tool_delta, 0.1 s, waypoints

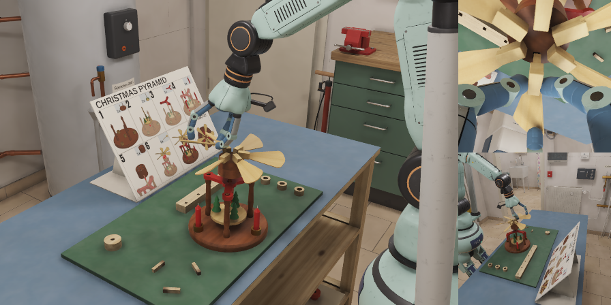R -19 484 1049, -27 96 5, -46 -8 -88, 42, tips 0 -14 147, 10 8 146, -52 30 147. Base. Camera 738, 1 44 90, 100 -2 0

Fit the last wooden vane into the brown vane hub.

R502499515499501500485t500503499i498497499m500500500 B500500500
